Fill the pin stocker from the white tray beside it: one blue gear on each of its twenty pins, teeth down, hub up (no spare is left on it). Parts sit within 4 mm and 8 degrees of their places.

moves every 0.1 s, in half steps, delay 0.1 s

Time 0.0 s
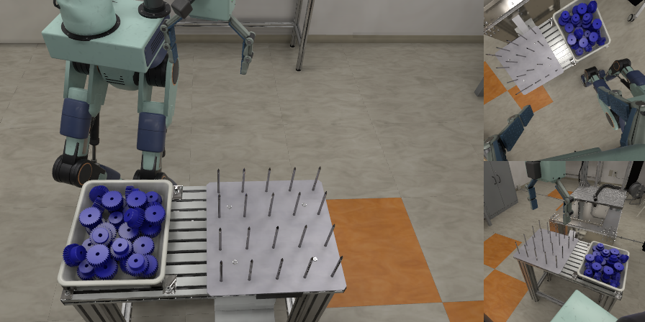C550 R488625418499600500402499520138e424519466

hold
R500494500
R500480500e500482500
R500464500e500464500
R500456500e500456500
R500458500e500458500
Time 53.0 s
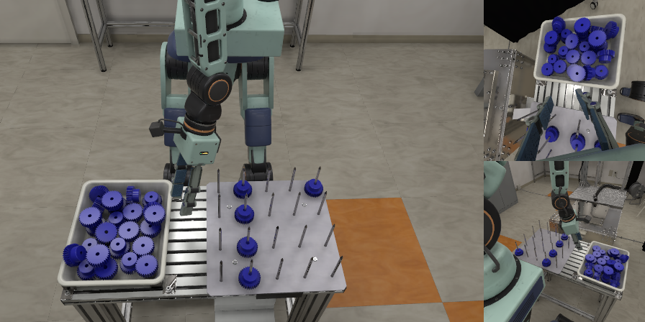C550 R468685374478594474462516591055e486534414

R407514459511518494500e579546462
R423510461508516497500e581556462
R426508466508516499500e553562462
R410512465510518497500e526574456
R397514457511520494500
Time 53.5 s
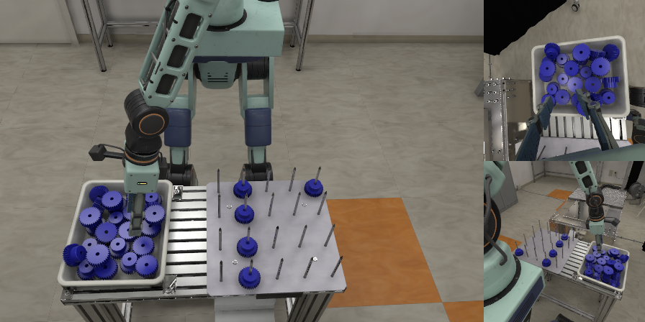C550 R443689364479597488478508597055e501550403

R390516454511520494500
R388518456509520495500
R410528467505516495500
R440536478502510498500
R468528487500506500500
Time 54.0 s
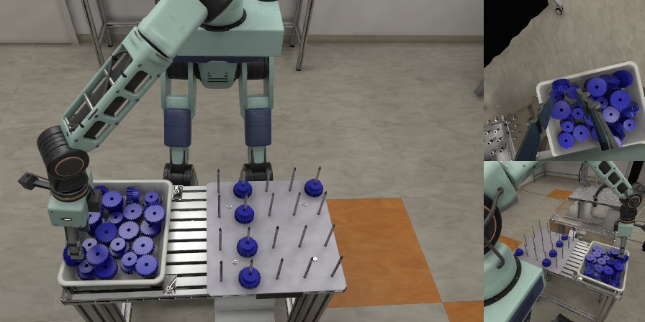C550 R419694354483599499494500600055e490569394

R489516494
R498506498
hold
hold
R502500500
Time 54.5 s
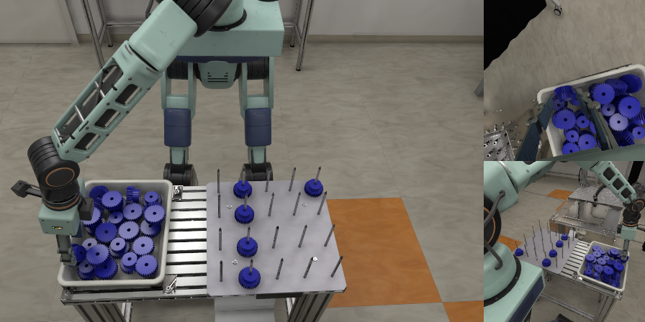C550 R416697353483599499496500600055e486575393

R502502500
R500516500
R496532499
R494536499
R494528499
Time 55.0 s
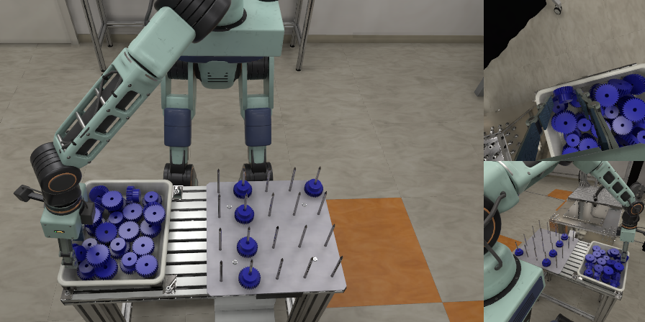C550 R416703353483599500496500600055e485579392

R496516499
hold
hold
R500500502500498500484
hold
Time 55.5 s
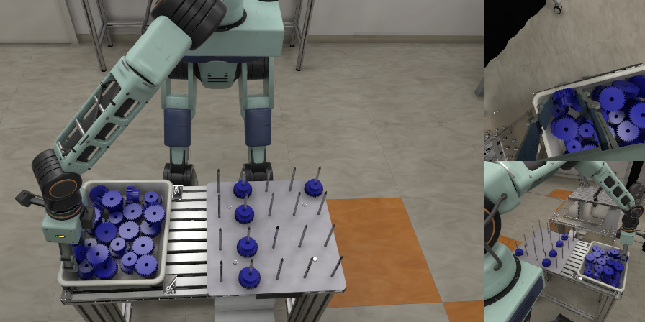C550 R415705353483599499495500600052e484580392

hold
hold
hold
hold
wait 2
R502472500
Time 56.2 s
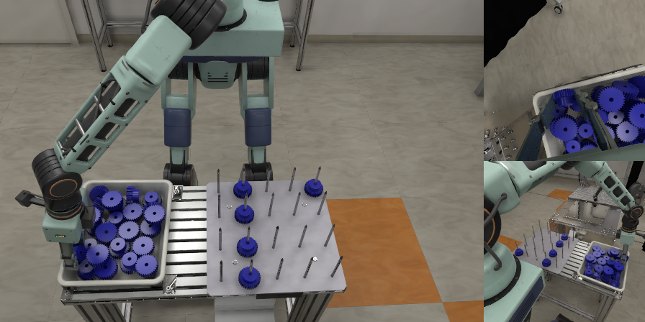C550 R415705353483599499495500600048e484580392

R506444501500500498500
R521418507503496492500e516442512
R541412518508492483500e513434516
R567428529510488472500e501436520
R586452536513484464500e488452518
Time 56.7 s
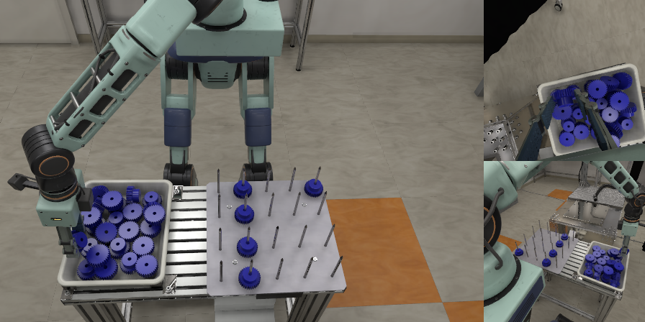C550 R420689354489599500492499600048e487568395

R597476540516482459500e481474511
R601488540516482455500e479488507
R603492541516482455500
R603492541516482455500
R603492539516480457500
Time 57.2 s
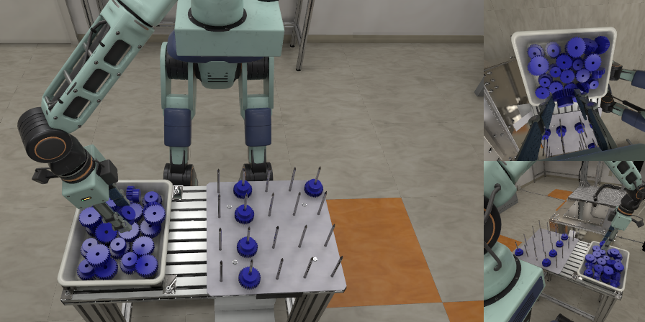C550 R449682366528595516472492596048e482560398

R601494540516480457500
R605494541516482455500
R605494541514482456500e492530489
R605494541514482456500
R599498538514482459500
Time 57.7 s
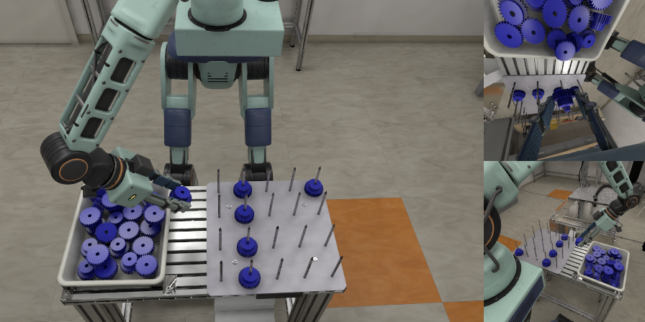C550 R474680376555576534455494589048e480564397

R573514530512486470500
R549526519507492479500
R524522509
R507514503499500496500
R500506500
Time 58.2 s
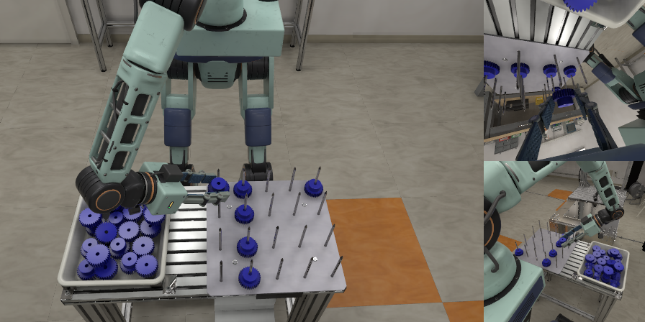C550 R492683383568557546445499583048e479574394

R500502500500500500500
hold
hold
R500516500
R500536500500500498500
R500560500
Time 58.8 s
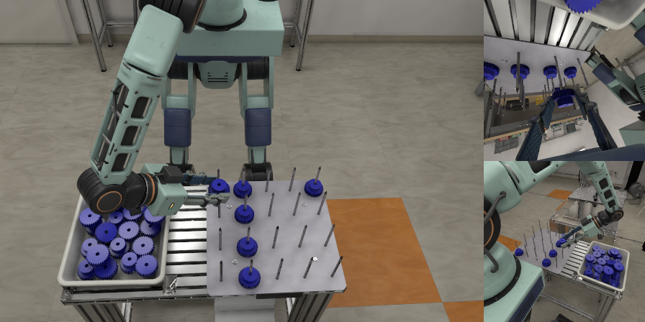C550 R492687383568557546444499583048e478578393

R500574500
R500586500e495574495
R500590500
R500572500
R500546500498502502510
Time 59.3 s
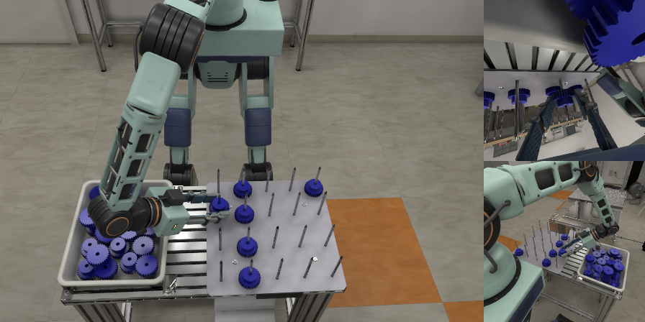C550 R492708384569556547444499583048e475598392

R500520500498500502508
hold
hold
hold
R500500500
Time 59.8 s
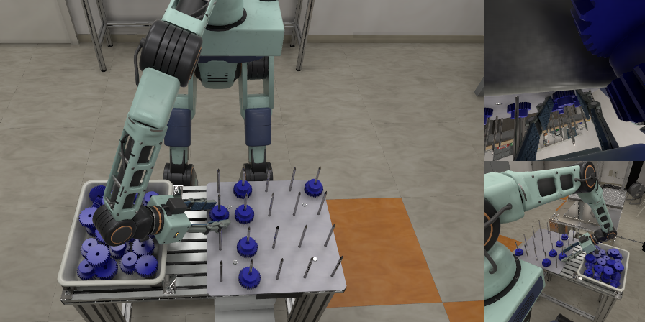C550 R492712384568557546444499583057e475600392

hold
hold
R494470499500502500500
R483440496500506500500
R446434492500516500500
R407444487500526500500
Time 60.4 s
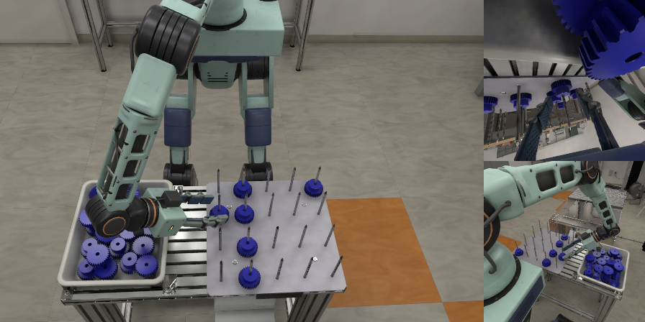C550 R487702383570557542449500586057e472591393

R383462485502534500500e420492522
R376478484502536500500
R372486482502536500500
R374488484500536500500
R407498489500532500500
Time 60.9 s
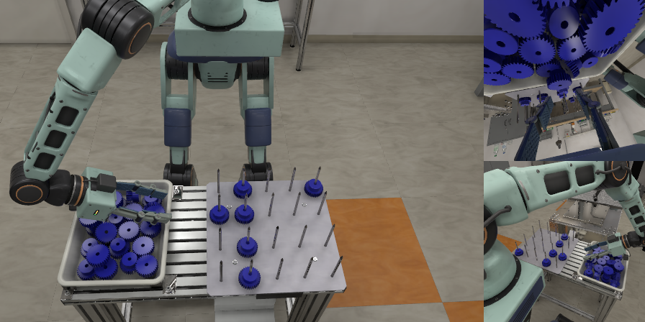C550 R453695378580557517480499598057e448592401

R447508494500524500500
R481512495500512500500
R500508498
hold
hold
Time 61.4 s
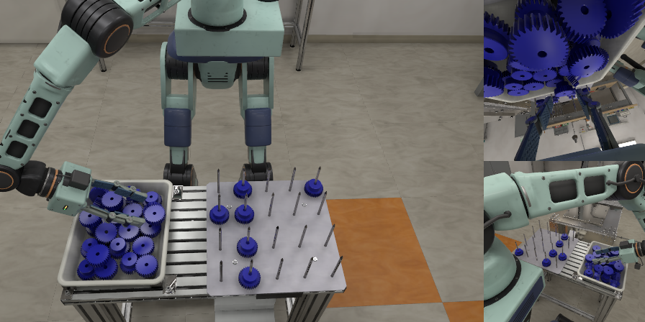C550 R447697377582557508491499600057e443594404

hold
R514510500
R529520502
R531522502
R524516500
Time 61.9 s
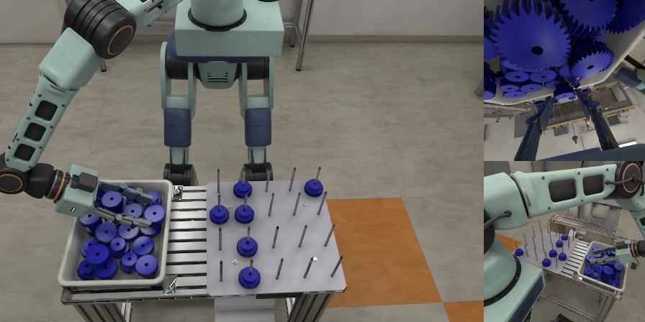C550 R452700377582557508491499600057e445595403

R512510502
hold
R502508500500502502482
hold
hold
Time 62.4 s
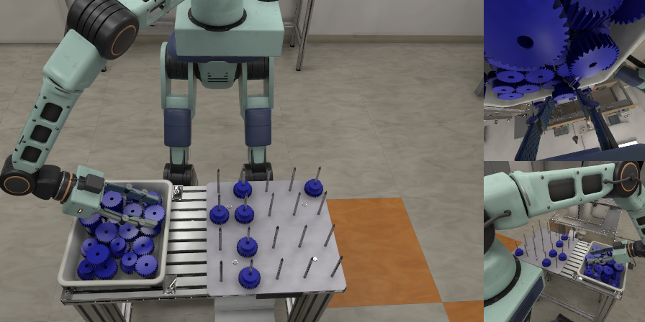C550 R453700378582557509492497600050e445594403

hold
hold
hold
hold
hold
R500478498496500515500e530446485
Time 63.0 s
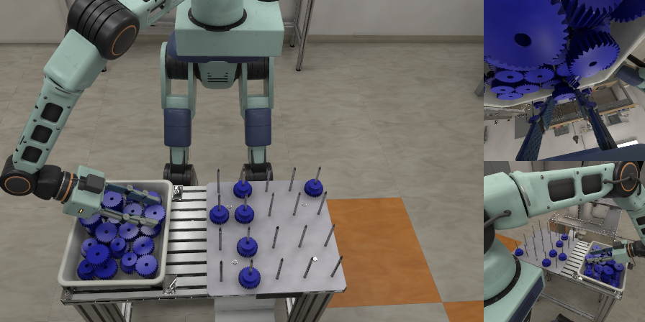C550 R453700378582557509492497600048e445594403

R504448497494500531500
R510420499497498545500
R517414504498498553500
R525426504498498557500
R533450507499500559500
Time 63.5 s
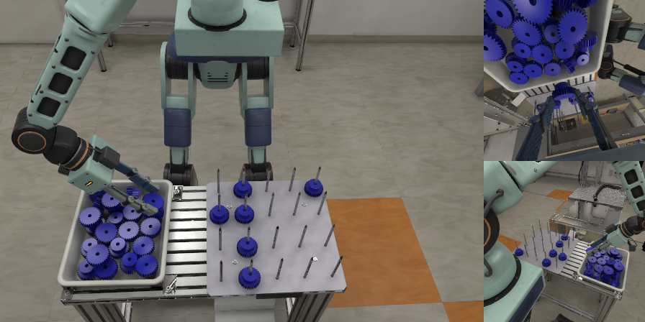C550 R457682378551586505493499600048e472555402

R540482508499500559500e650418529
R546504509499500559500e654448530
R552528511497500559500e656480528
R556544512497500559500e662512527
R558552512497500559500
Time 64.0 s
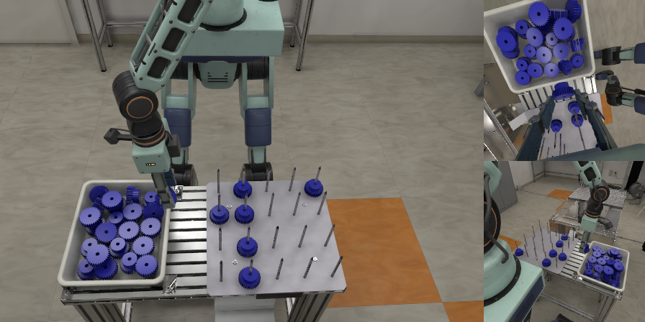C550 R470685381498600501493498600048e514544410

R556552510496500557500
R558556512496500557500e697614562
R558558510496500557500e691644589
R545558505495498545500e642646584
R529556504496498531500
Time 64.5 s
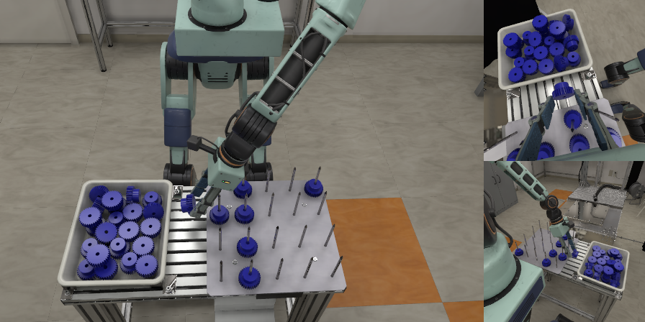C550 R484700383450586498494499600048e561575428

R514542502498500514500
R506522501
hold
R500502500
hold
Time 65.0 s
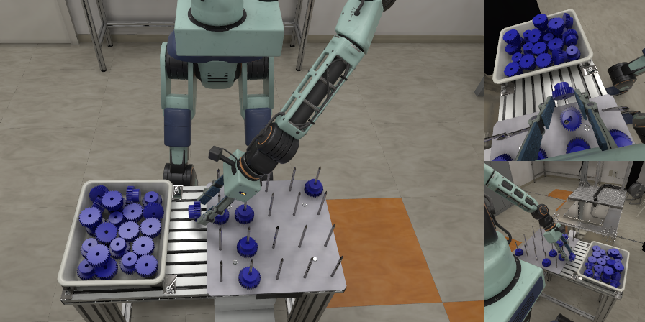C550 R486706384444583497494499600048e566585433

hold
R502502500500502500500
R506506499500504498500
R504512499
R500514502
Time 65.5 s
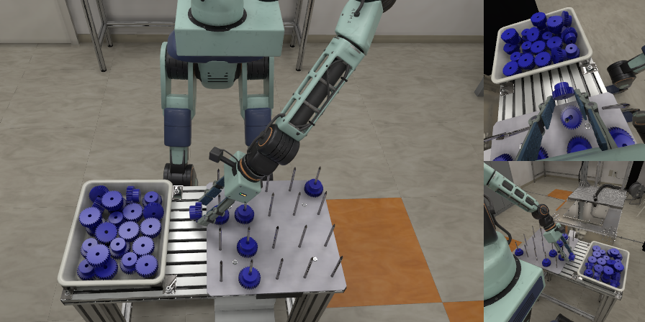C550 R486707383445584498496499600048e566586432

R500512502
R502506500500500500512
hold
R500502500
hold
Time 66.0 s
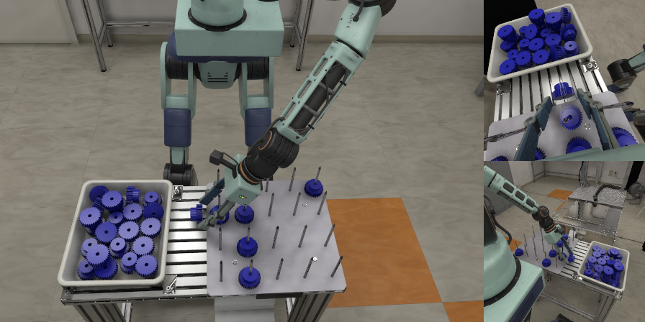C550 R486709384445583498495499600061e566587432

hold
hold
R496500501500500486500
R490498499502500471500
R484496498502500461500e376390399
R486496500503500455500e335390397
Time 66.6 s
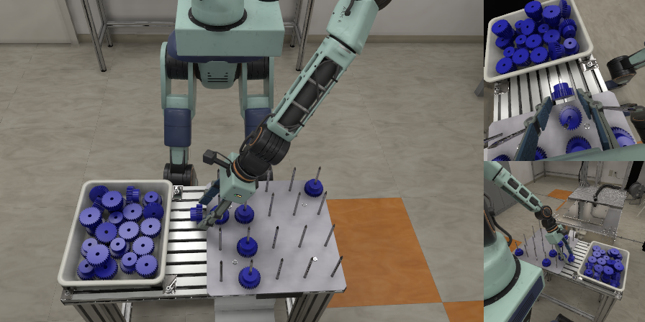C550 R485709384454589499495499600061e558578423

R484496500503500451500e309402409
R484496498503500451500e308430431
R484498498503498449500e315458452
R483500496502498445500
R481500497501500441500
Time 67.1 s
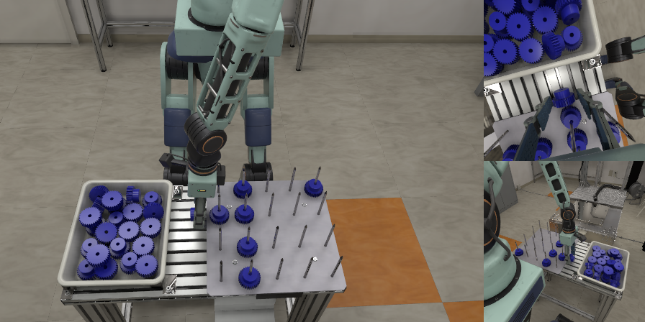C550 R481709384501600502494498600061e501556400

R481502497501500441500
R482504499503498441500
R484506500503498441500
R484506502504500445500
R484506504503500453500
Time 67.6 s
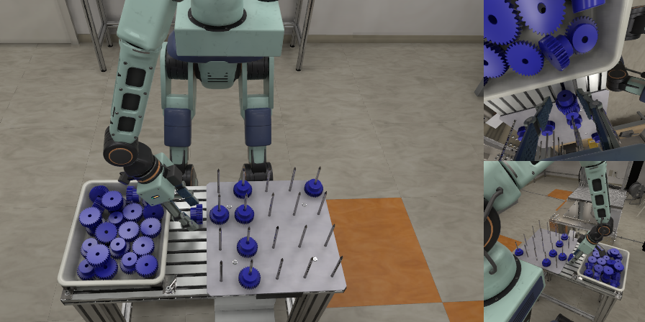C550 R476709383553585504493499600061e466571397

R490506503501500465500
R496504501501500480500
R498502500501500492500
hold
hold
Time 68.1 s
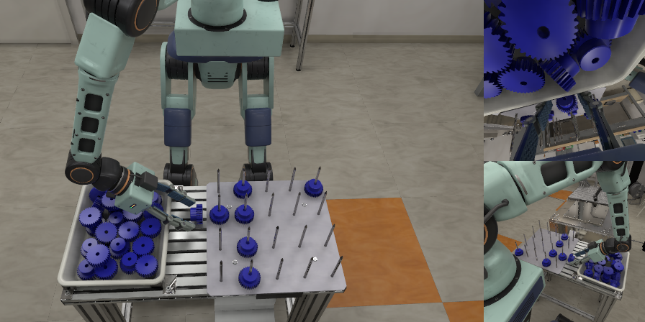C550 R475710383571571506493499600061e457580398

R500500500500500500463
hold
hold
hold
hold
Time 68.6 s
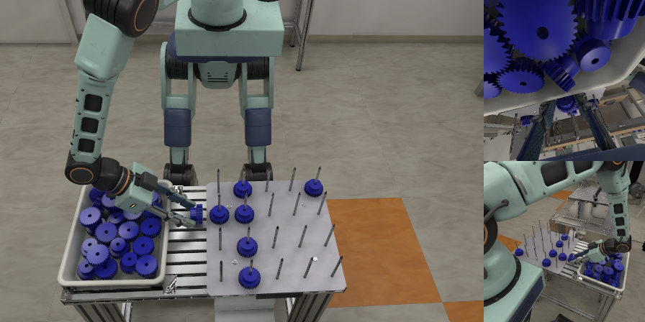C550 R475710383571571506493499600034e457580398

hold
hold
hold
R502470500496496511500
R506438499489492522500e551402505
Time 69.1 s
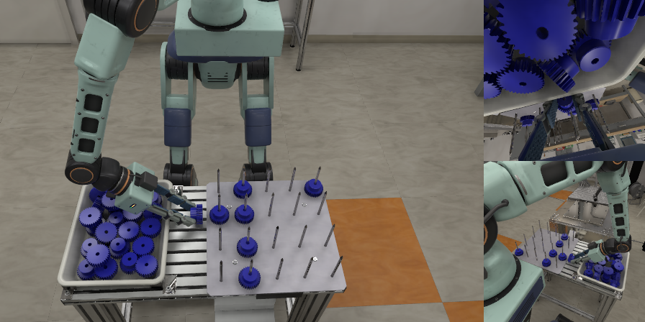C550 R475710383571571505493499600033e457580398

R516406496485486535500e585360518
R527392492482480541500e607342539
R542394486478478546500e622350557
R560408481479478548500
R575430473481480547500
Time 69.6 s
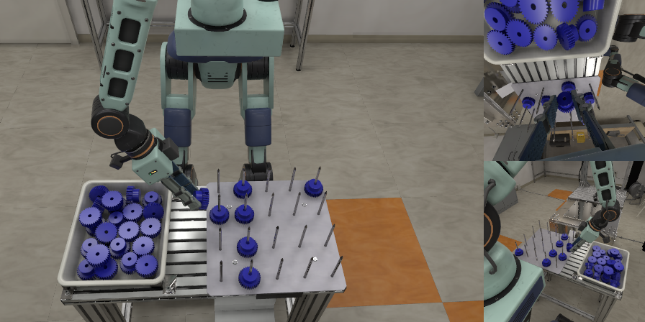C550 R482684381539592498475512596033e487537411

R590446465478480546500
R601464461478480546500e629460564
R607480458480482541500e629490554
R607494456481484537500e636516545
R607500456483484535500e649536549
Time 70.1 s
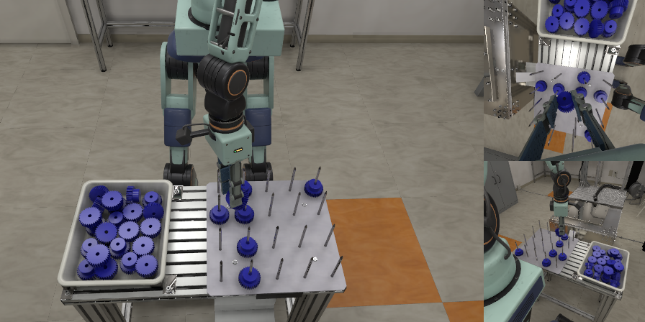C550 R507673371500599483452515587033e523529428

R607502456483486535500e656558560
R613504455481486535500e663582577
R619504454479484537500e663608593
R619504454480482539500e644628596
R616504453480482539500
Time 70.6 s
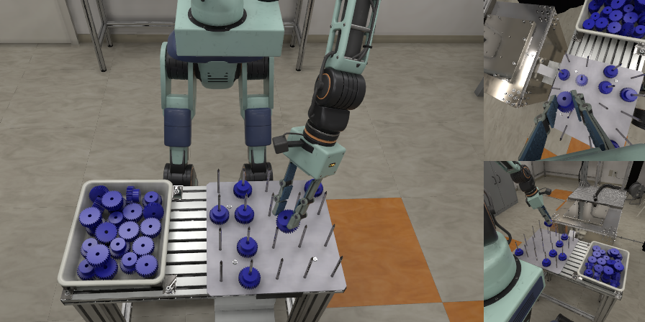C550 R537673358471589465436509576033e564554449

R615506455479484537500
R598514463483486533500
R571528473487488524500
R538532482492492511500
R513522492496496503500
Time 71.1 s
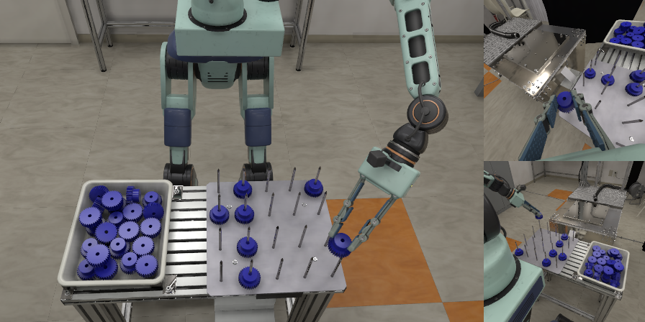C550 R562676349453572449426499567033e577582459

R500510500
hold
hold
hold
R498518500
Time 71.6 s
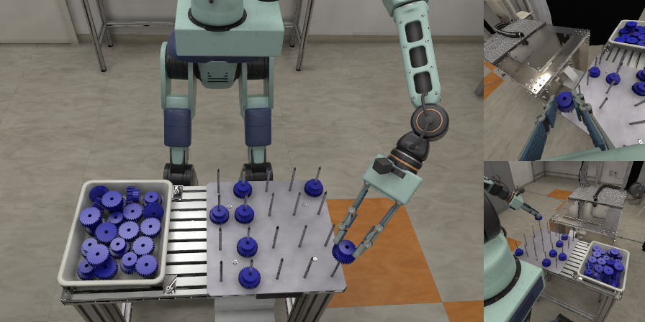C550 R563679348453570447425500566033e578586459

R498538498
R498558498
R500572500
R500588500
R500590500
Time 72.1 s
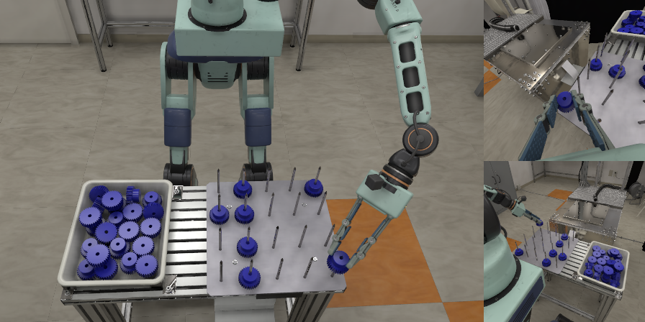C550 R563694347453570447425500566033e577595457

R500572502
R500546500500500500510
R500520500
R500506500
hold
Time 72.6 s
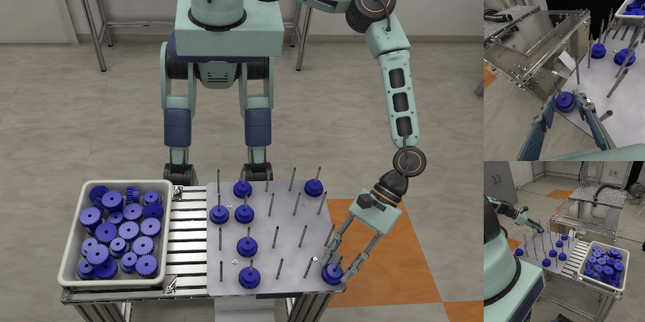C550 R563708348452570447425499566043e576608454

hold
hold
R501472490
R499440480
R490408471
R474396472500502500514
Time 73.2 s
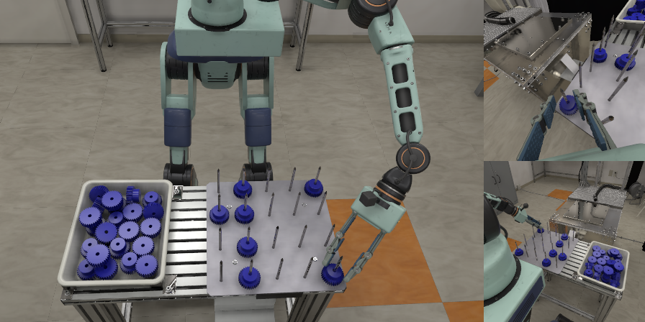C550 R563701345453570447425500566043e576603453

R441402482498506502500
R411424501497510505500
R393450516497510505500
R382470525497510505500
R379482530497512507500
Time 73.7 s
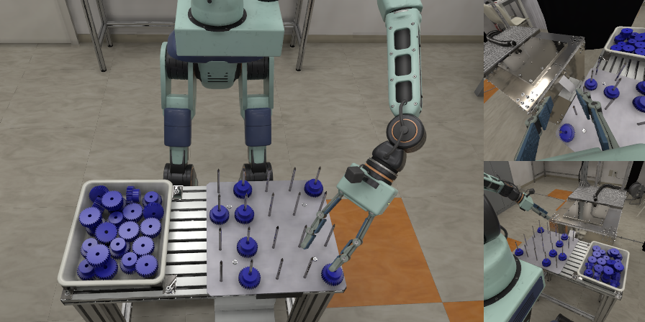C550 R542678344448568448429500571057e576582455

R377486530497512507500
R379492528497512507500
R377496530497514507500
R377500530497512507500
R379502530497512505500
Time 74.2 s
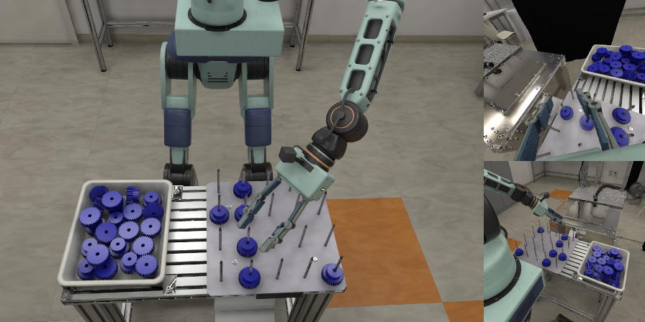C550 R508675352440564453437499578057e575579453

R379506530497512505500
R381510530497512507500
R379516528497512507500
R380522524497510505500
R381530515497510505500
